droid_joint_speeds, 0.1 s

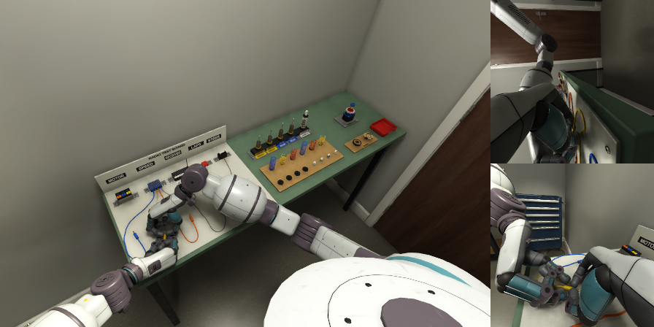R joints 65 16 -40 87 70 -78 -8, 688 100 831, -39 24 -89, 52 85 0, 0, tips 24 45 133, 27 68 136, 9 55 82. L joints 94 62 -102 114 5 5 -9, 662 110 843, 80 -34 -50, 36 93 -6, 7, tips 22 -38 153, 24 -76 155, 8 -54 93. Torso joints 455. Base. Camera 180 145 1769, 52 -39 -76, -55 -83 5

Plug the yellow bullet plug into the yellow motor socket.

[0.00, 0.00, 0.00, 0.00, 0.00, 0.00, 0.00, 1.00, 0.000, 0.000, 0.000, 0.000, 0.000, 0.000, 0.010, -0.001, 0.014, 0.00, 0.00, 0.00, 0.00, 0.00, 0.00, 0.00, 0.99, 0.000, -0.010, 0.000, 0.005, 0.027, 0.001, 0.000, 0.000, 0.000, 0.000, 0.000, 0.000, 0.00]
